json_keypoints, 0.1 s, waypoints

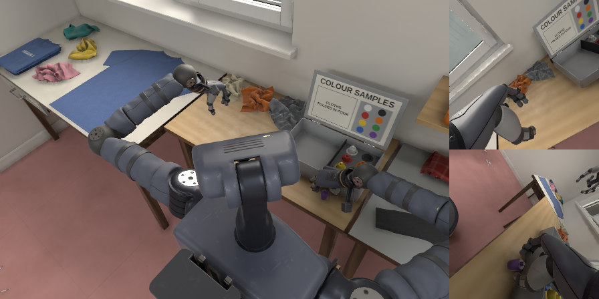R 472 24 44, 25 5 -97, -17 98 0, 38, tips 15 20 124, 24 73 125, 6 74 125, -10 40 66, -21 39 60. L 442 460 252, 0 -1 -100, -100 -1 0, 49, tips 15 -15 125, 24 -79 126, 6 -79 126, -10 -40 66, -22 -39 60. Base. Camera -165 -187 1006, 45 49 -75, 64 -76 -11
{"right": {"points": [441.9, 19.0, 160.2, 477.2, -4.3, 44.2, 467.1, 53.1, 44.2], "thumb": [15.1, 20.3, 124.0], "index": [23.5, 73.5, 125.4], "middle": [6.4, 73.7, 124.9], "ring": [-9.8, 40.0, 66.3], "little": [-21.4, 38.9, 60.0]}, "left": {"points": [441.2, 461.3, 372.4, 407.0, 460.1, 252.3, 476.0, 460.5, 252.5], "thumb": [15.1, -14.7, 124.6], "index": [24.1, -78.5, 126.0], "middle": [6.0, -79.0, 125.5], "ring": [-9.8, -40.4, 65.9], "little": [-21.6, -39.3, 59.5]}, "base": [0.0, 0.0, 0.000]}

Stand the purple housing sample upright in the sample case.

{"right": {"points": [441.5, 19.0, 148.0, 477.1, -3.7, 32.0, 467.1, 53.5, 32.3], "thumb": [15.3, 20.0, 124.1], "index": [23.5, 73.8, 124.9], "middle": [6.4, 73.9, 124.9], "ring": [-9.9, 40.1, 66.5], "little": [-21.2, 38.9, 60.1]}, "left": {"points": [441.1, 460.7, 372.6, 407.3, 460.5, 252.5, 475.6, 460.0, 252.7], "thumb": [15.4, -15.0, 124.6], "index": [24.1, -78.7, 126.0], "middle": [6.0, -78.3, 125.5], "ring": [-9.8, -40.4, 66.1], "little": [-21.4, -39.3, 59.6]}, "base": [-0.3, 0.0, 0.000]}
